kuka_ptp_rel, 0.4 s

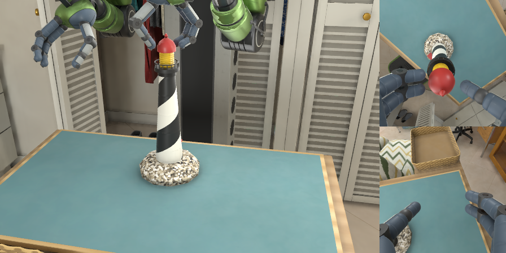R joints -7 -6 131 35 -78 88, 541 -111 273, 71 0 -70, 0 -100 0, 69, tips 0 -43 145, 12 42 146, -12 42 146. L joints -10 9 131 21 -101 161, 486 109 300, 5 -4 -100, 76 -65 6, 47, tips 0 33 129, 12 -31 130, -12 -32 131. Torso joints 674. Base. Camera 1209 408 499, -85 -29 -43, -32 95 0

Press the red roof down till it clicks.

R: PTP_REL {A1 0.03, A2 -0.05, A3 0.07, A4 0.02, A5 -0.01, A6 -0.01}
R: GRIP(69.0)
L: PTP_REL {A1 -6.89, A2 1.26, A3 5.71, A4 -10.23, A5 -4.36, A6 -0.77}
L: GRIP(58.4)
L: SET_thumb({thumb_x 0.0, thumb_y 7.8, thumb_z 10.4})
L: SET_index({index_x 0.0, index_y -9.2, index_z 10.6})
L: SET_middle({middle_x 0.0, middle_y -8.3, middle_z 10.6})
